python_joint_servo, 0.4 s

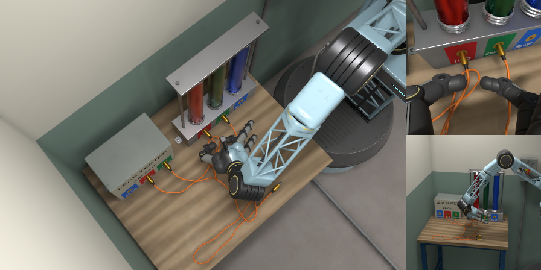R joints -3 52 2 95 132 -66 57, 697 -133 74, -25 -68 -69, -94 33 1, 20, tips 0 -22 158, 30 125 157, 0 20 160, -30 123 158. Torso joints 475. Base. Camera 994 128 1448, -19 -22 -96, -75 66 0
arm.servo_j([-0.060, 0.909, 0.027, 1.657, 2.311, -1.155, 0.992])
arm.gripper.move(0.020)
arm.move_thumb(0.000, -0.022, 0.158)
arm.move_index(0.030, 0.125, 0.157)
arm.move_middle(0.000, 0.020, 0.160)
arm.move_ring(-0.030, 0.123, 0.158)
torso.move(0.475)
base.move(0.000, 0.000, 0.000)

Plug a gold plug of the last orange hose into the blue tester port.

arm.servo_j([-0.072, 0.966, 0.052, 1.475, 2.523, -1.427, 1.048])
arm.gripper.move(0.019)
arm.move_ring(-0.030, 0.125, 0.158)
